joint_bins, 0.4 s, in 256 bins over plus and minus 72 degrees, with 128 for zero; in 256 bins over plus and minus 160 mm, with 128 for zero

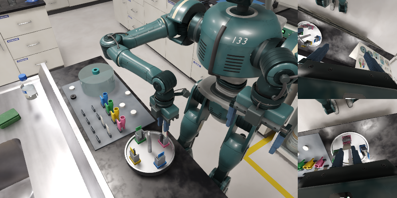R joints 81 25 -90 116 -99 90 -81, 354 -41 136, 1 0 -100, 14 99 0, 25. L joints -22 126 40 125 125 -82 52, 334 249 325, 0 0 -100, 0 100 0, 110. Torso joints 466. Base. Camera 771 355 797, -49 -55 -67, -73 68 -3

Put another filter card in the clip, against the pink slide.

127 128 127 128 126 127 128 0 128 128 128 128 128 128 128 255 128 128 128 128
